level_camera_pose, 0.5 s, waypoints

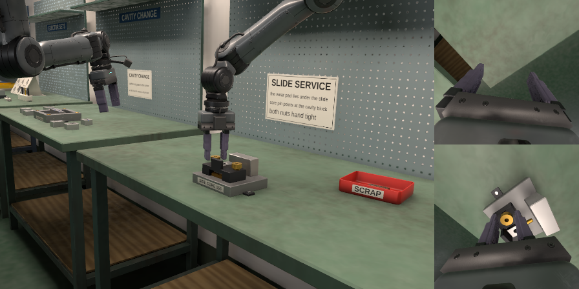R 1 258 1090, 0 100 0, 97 0 26, 36. L -360 157 1358, 15 98 8, -14 10 -99, 94. Base. Camera 336, 0 20 98, 100 -2 0
R500564522500600500597500526036 L410539590515598508486510401094 B500500500

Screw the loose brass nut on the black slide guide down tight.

R500564522500600500518500598036
